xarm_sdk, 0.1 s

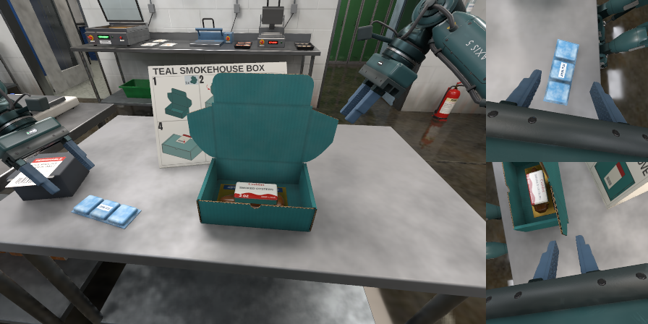R 599 -192 214, -1 48 -88, 100 1 -1, 28. L 458 413 108, -13 -57 -81, -98 21 0, 76. Base. Head 5 36. Camera 117 7 412, 81 7 -58, 8 -100 0
right.set_servo_cartesian([598.6, -191.8, 213.7, -179.6, -28.4, 90.4])
right.set_gripper_position(218)
left.set_servo_cartesian([458.3, 412.8, 108.0, 180.0, -35.7, -102.3])
left.set_gripper_position(591)
base.move(0.0, 0.0, 0.0)
head.move(4.8, 35.5)

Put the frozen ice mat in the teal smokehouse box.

right.set_servo_cartesian([598.4, -191.7, 213.8, -179.6, -28.4, 90.4])
left.set_servo_cartesian([458.6, 410.5, 103.6, 179.9, -35.7, -102.3])
base.move(-0.1, 0.1, 0.0)
